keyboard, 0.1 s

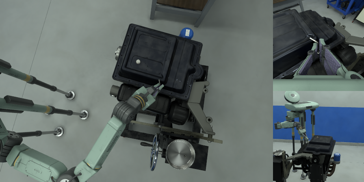R 102 863 165, 61 60 52, 64 1 -77, 4. Camera 1885, 0 99 17, 100 0 0

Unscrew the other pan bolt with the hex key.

> d2 q7 x4
